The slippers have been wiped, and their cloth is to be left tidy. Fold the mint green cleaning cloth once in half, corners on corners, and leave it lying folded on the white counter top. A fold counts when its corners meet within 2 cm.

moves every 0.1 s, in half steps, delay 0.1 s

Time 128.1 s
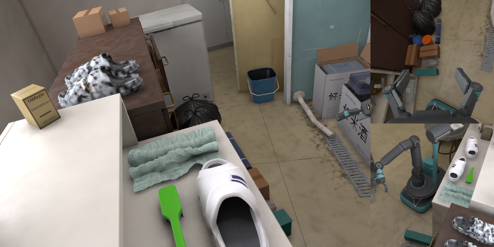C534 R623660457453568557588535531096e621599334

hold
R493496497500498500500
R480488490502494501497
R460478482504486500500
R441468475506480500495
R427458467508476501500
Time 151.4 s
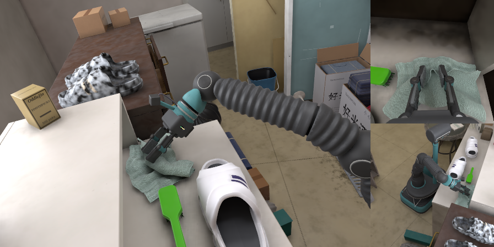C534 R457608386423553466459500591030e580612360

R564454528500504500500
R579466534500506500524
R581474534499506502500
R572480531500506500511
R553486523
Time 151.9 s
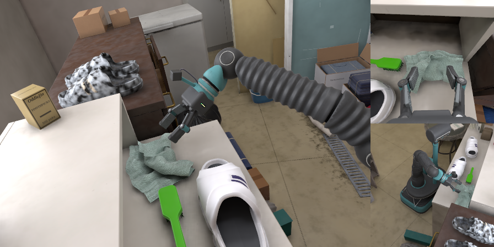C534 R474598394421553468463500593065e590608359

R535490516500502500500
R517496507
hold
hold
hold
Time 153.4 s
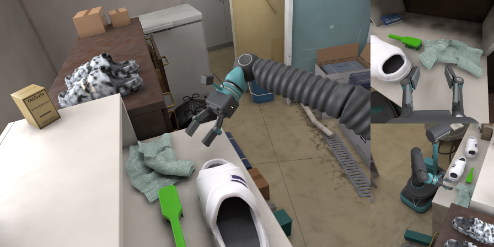C534 R491607391432547445437500578058e597605359

R506506496500492500500
hold
hold
hold
R493506495500496500496
R487514490500492500489
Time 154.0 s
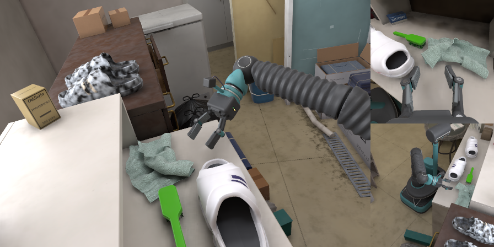C534 R492608391434547441433500575058e597606359

R478526485500486500500
R473532481500482500486
R473532481500482500500
R477526482500486500500
R484524485
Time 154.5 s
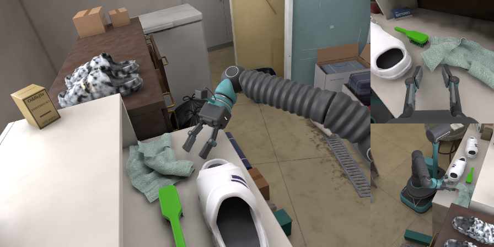C534 R486614387442547434425500566044e590608363

R489520489500498500489
R495510491
R496504494500500500486
hold
R498500499500500500487
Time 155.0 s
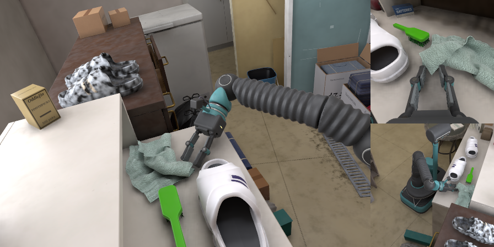C534 R483618384444547432423500563025e589609362

R498500499
R499500497500500500493
R499498497500500500494
R499498497
hold
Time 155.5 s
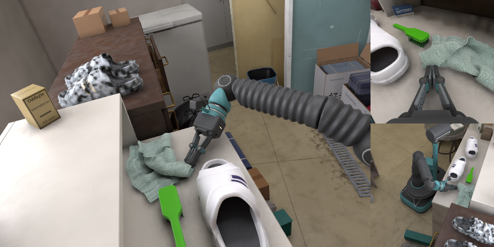C534 R483618383444547432423500563001e588609362

R499500497
hold
R499500497
hold
hold
hold
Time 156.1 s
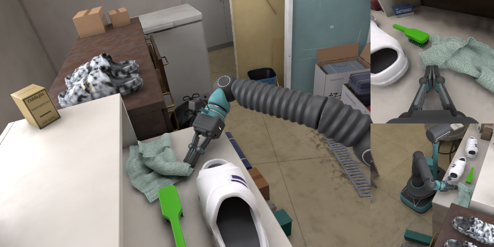C534 R482618382444547432423500563001e588609362

R499486497
R496470494
R489454489
R484446485500500500495
R485452483
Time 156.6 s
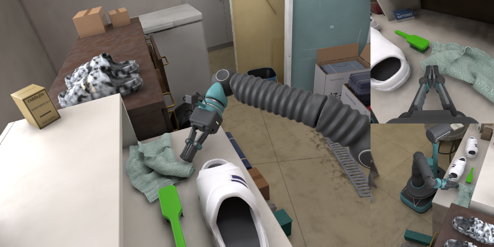C534 R481611381444547432423500563001e587610363

R488466487
R494482493
R499492497
hold
hold
hold
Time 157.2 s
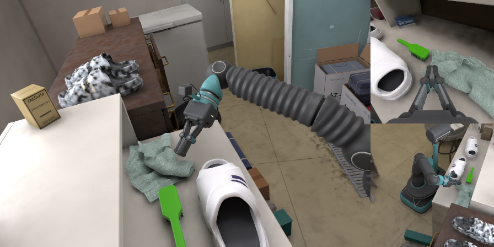C534 R479605379444547432423500563000e583611364

hold
R509502510500502500517
R519506518500502500540
R526508526500504500500
R528510528500504500540
R525508525500504500540
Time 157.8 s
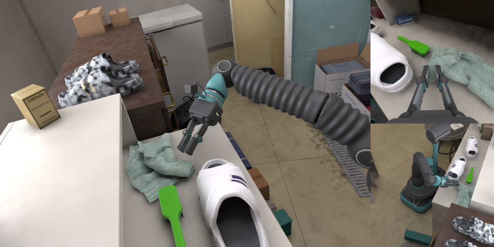C534 R483607383443547433424500565021e586610364

R520506521500502500525
R513502511
hold
hold
hold
R496514494500500500495
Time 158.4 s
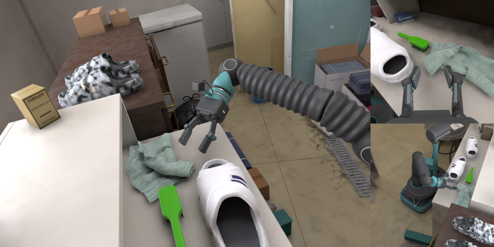C534 R486608386442547434425500566056e589609364

R492526488500500500490
R487534484
R485536483
R487534484
R490526487500500500488
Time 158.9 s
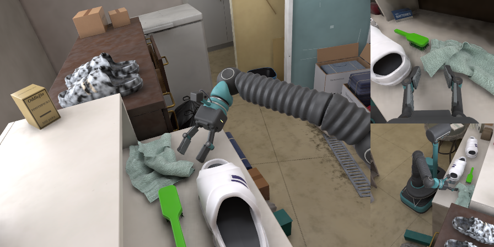C534 R483614383442547433425500566049e590608362

R494514493
R497504497500502500490
R499498497
R499498497500500500490
R499500497
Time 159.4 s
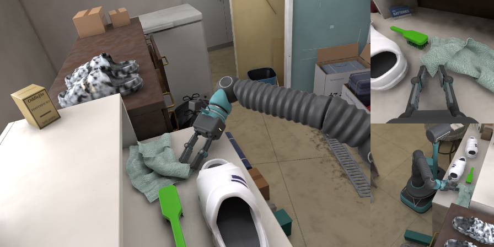C534 R482618382441547434425500567028e590608360

R499500497500500500490
R499498497
R499500497500500500494
R497500497500500500495
hold
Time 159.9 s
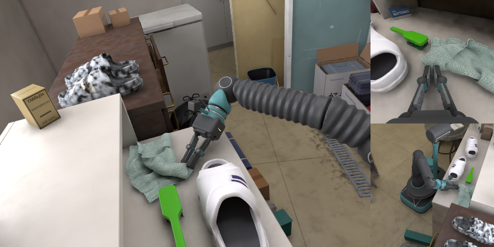C534 R481618381441547434425500566002e590608360

hold
R498500499
R499500497
R499500497
hold
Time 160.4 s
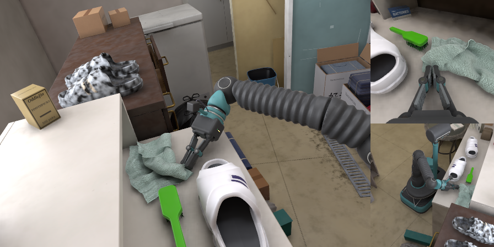C534 R481618380441547434425500566003e589608360

hold
R500498500
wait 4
R498488499
R495472496
R492456493
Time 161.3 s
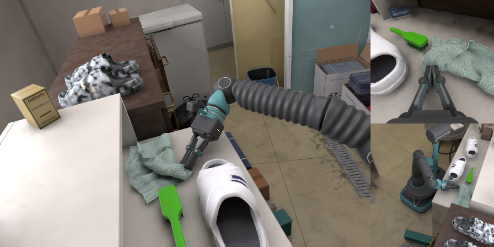C534 R480617380441547434425500566003e589608360

R489448489
R487454489
R488468491
R496482494
hold
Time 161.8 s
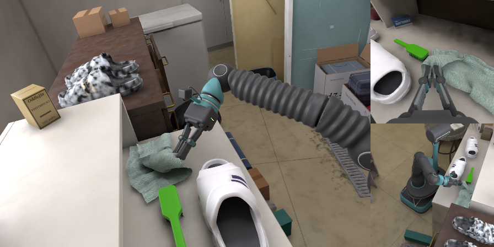C534 R478606378442547434425500566003e585610362

hold
hold
hold
R491496494
R482490486
R465488473
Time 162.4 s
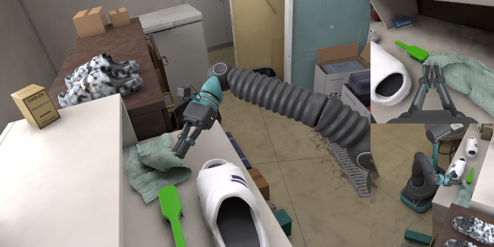C534 R477605377441547434425500566003e585610362

R456488465
R448500458
R448512458
R455522463
R466526472
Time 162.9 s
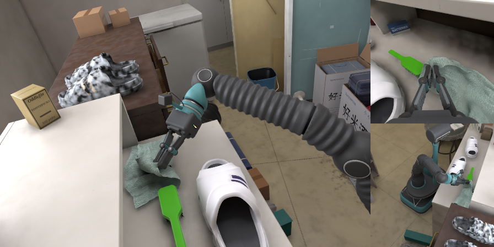C534 R466604368442547434425500566003e577613361

R476524480
R484518485
R492510493
hold
hold
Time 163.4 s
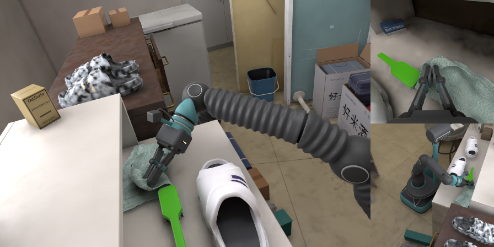C534 R459610363441547434425500566003e575614359

hold
R499488497
R493472495
R485458490499504502500
R475456486499506504500
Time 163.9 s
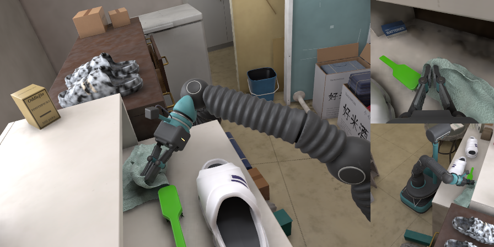C534 R459606362441547434425500567003e573615360

R471484480499508502500
R469522479498508499500
R477534482
R484528492499504502500
R493516495
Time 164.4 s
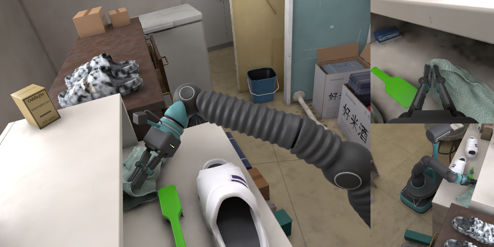C534 R452607358437546437429501571003e570616358

hold
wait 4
R500500500500500500531
hold
hold
hold
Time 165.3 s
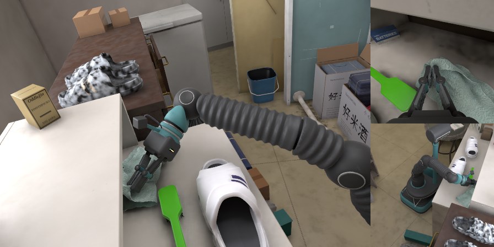C534 R451608357436545437430500571003e571615357

hold
hold
hold
hold
hold
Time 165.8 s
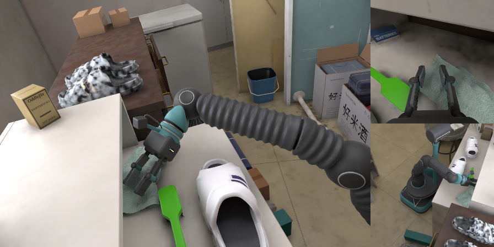C534 R451608357436545437430500571034e571615357

hold
hold
hold
R507490509
R515480521500502500508
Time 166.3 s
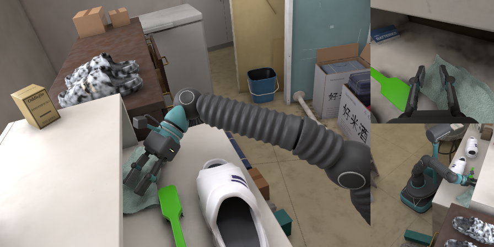C534 R451608357436545437430500571034e571615357

R520474542500508500500
R520476559501516498521
R515482577501524498500
R507488585501530498532
R505490584501532498500
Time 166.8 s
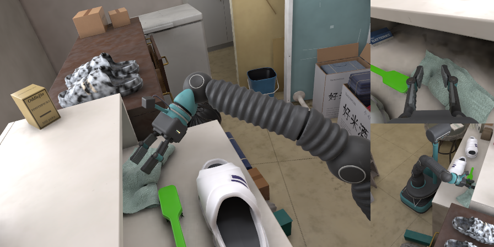C534 R455603372429546447440500580049e574615360

R504490577502530501512
R503492557502524501500
R502496539501516498500
R502498518500508500500
hold
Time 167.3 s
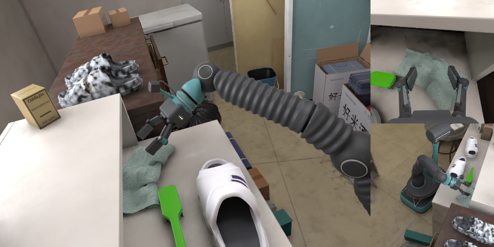C534 R456601387420547462458501591070e577614363

hold
hold
R493506495501506498500
R487514490501512498500
R477522482501522498500
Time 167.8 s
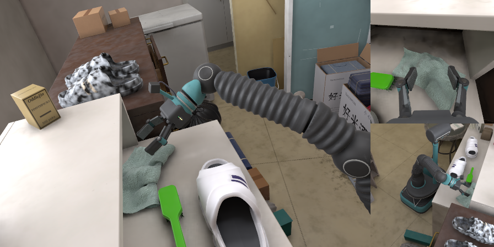C534 R455602387419547465461500592070e578613362

R470530477501528496500
R468534472501532496500
R470536477501530496500
R479530483501524498500
R485526488501516498500
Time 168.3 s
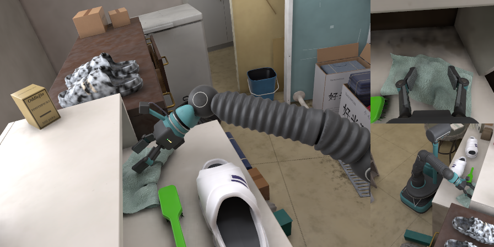C534 R448610382414550486484500599070e582609353

R490526492
R493530495500504500500
R495528496
R497524497500502500500
R498514499
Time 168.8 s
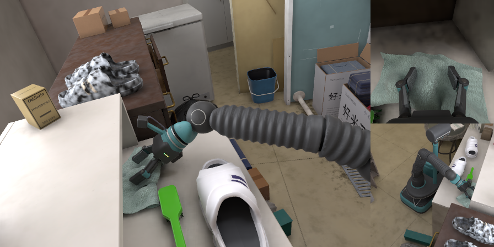C534 R445618380414550491490500599070e583608350

hold
hold
hold
hold
R509500510501506498500
R516500519501510498500
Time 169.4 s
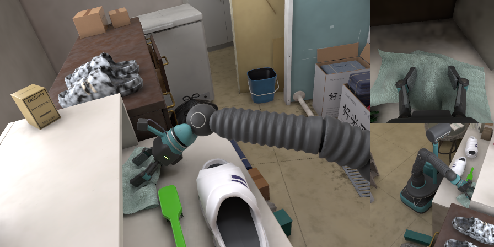C534 R445619380414550492491500600070e583608350

R521500530501506498500
R518500535501500496500
R520500536500494496500
R524500533500486496500
R531500525501480496500
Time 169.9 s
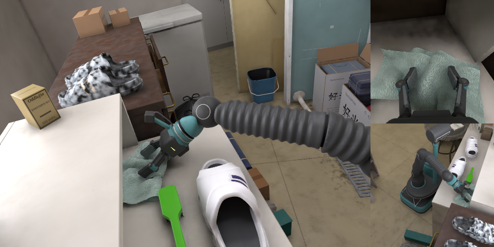C534 R450619388415553493492500600070e585607351

R535500516501476498500
R534500507501478498500
R528500505501482498500
R519500501
R506500500500496500500
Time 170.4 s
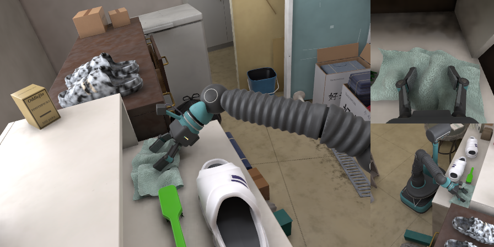C534 R458619391419554478474500597070e586608356

hold
hold
hold
hold
R502488501
R503472499
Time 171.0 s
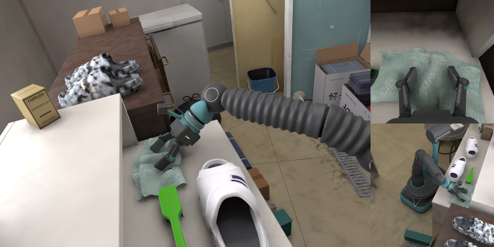C534 R458619391419554477473500596070e586608356

R507454494500496500500
R511444487500490500500
R518446481500480500500
R523452475499472502500
R523460475499470502500
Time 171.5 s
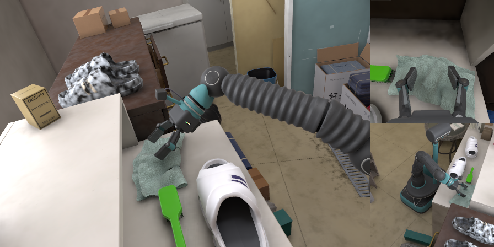C534 R461606388422554470464500593070e584609358

R522464477499472502500
R516474482499478502500
R511482487497486501500
R505492493498492499500
hold
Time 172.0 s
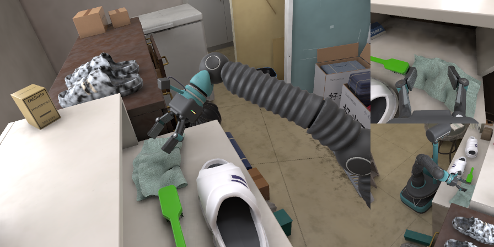C534 R466599383428553455447500585070e580612362

hold
R498502493499496502497
R497506486499492502489
R495510474499486504500
R492514465497480503480
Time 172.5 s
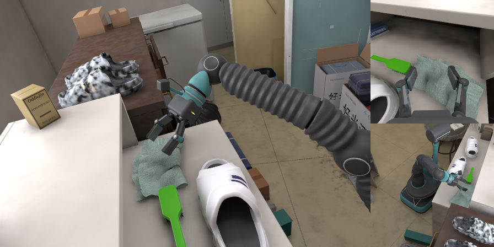C534 R465600381430553451443500582070e578613363

R491518458497474503500
R491520453496470505488
R492518454496472505500
R492518460497476503497
R494512472497482503500
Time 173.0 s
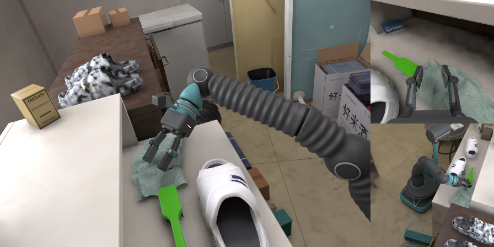C534 R463605370442548435426500567041e574616363

R497506481497488501500
hold
R500502496500498500500
hold
hold
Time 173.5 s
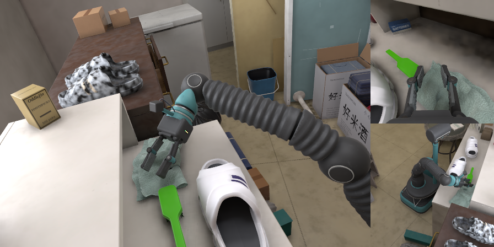C534 R462606367446547430421500561040e571618364

hold
R502498501500500500460
hold
hold
R500500500
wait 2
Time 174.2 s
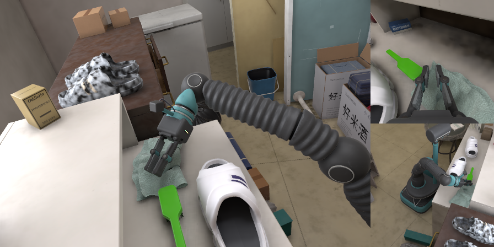C534 R462606367446547430421500561005e571617364

hold
hold
R496500499500498500500
R492504493500496500500
R487508489500494500500
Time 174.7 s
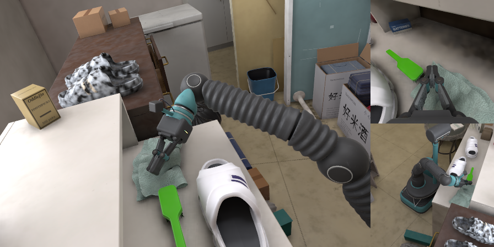C534 R462606366447547430420500560000e570618364

R485506488500492500500
R485508490500492500500
R486508486
R485510483499496502500
R484514481
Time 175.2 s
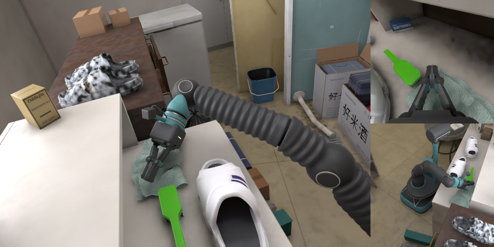C534 R458608363451547427417500556000e564622365

R482520480
R485520479
R485520483
R490516487
R492516493
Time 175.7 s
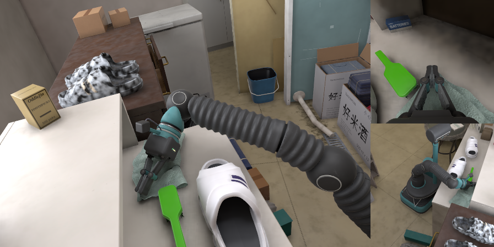C534 R454613358451547426416500555000e563622363

R494516493
R494518493
R493516495
R494512498
hold
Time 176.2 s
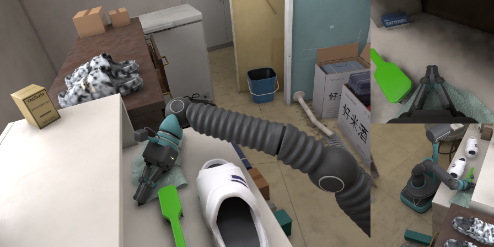C534 R452618356451547426417500555000e564621361

R501502498
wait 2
R500500500
R500498500
R502488501
R505476504500500500510
